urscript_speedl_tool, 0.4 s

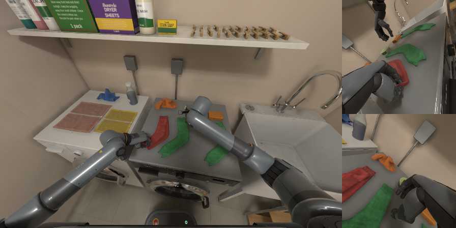R 109 519 468, -1 100 0, -2 0 100, 37, tips 16 20 123, 26 74 125, 6 74 125, -15 74 121. L -151 612 335, 11 99 8, -77 13 -63, 0, tips 18 -45 119, 25 -60 123, 6 -59 123, -14 -60 121. Base. Head 0 46. Camera 1477, 0 72 70, 100 0 0

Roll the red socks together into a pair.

speedl(in_tool([0.000, 0.000, 0.000, 0.00, 0.00, 0.00]), a=5) # right
rq_move(155) # right
set_thumb([0.000, 0.000, 0.000]) # right
set_index([0.000, 0.000, 0.000]) # right
set_middle([0.000, 0.000, 0.000]) # right
set_ring([0.000, 0.000, 0.000]) # right
speedl(in_tool([-0.001, -0.008, 0.001, 0.13, 0.00, 0.00]), a=5) # left
rq_move(255) # left
set_thumb([0.000, -0.007, -0.002]) # left
set_index([0.000, 0.007, -0.001]) # left
set_middle([0.000, 0.007, -0.001]) # left
set_ring([0.001, 0.011, 0.000]) # left
set_base([0.000, 0.000, 0.000])
set_head([0.00, 0.00])
